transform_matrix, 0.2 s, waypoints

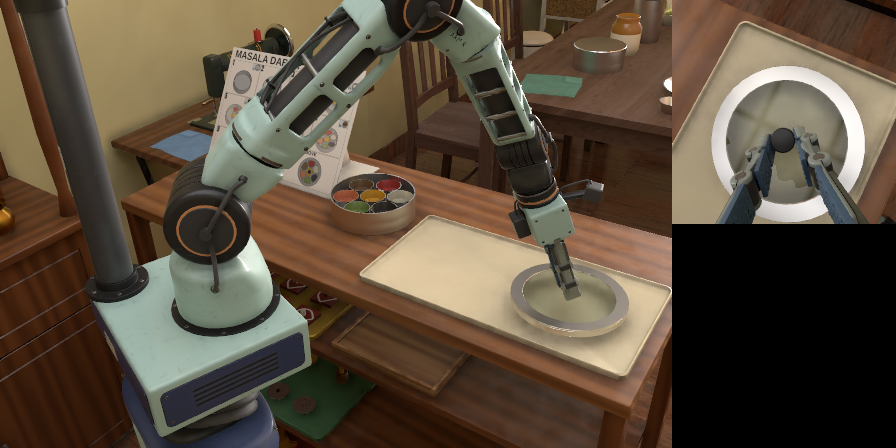R 580 -133 917, 31 -17 -94, -49 -87 0, 26. Base. Camera -225 -736 1617, 44 74 -51, 84 -54 -6
matrix: 0.817 -0.487 0.308 0.580 -0.456 -0.873 -0.170 -0.133 0.352 -0.001 -0.936 0.917; gripper: 0.026
base: 0.000 0.000 0.000

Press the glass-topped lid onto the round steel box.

matrix: 0.835 -0.451 0.314 0.577 -0.423 -0.892 -0.157 -0.112 0.351 -0.002 -0.936 0.958; gripper: 0.000
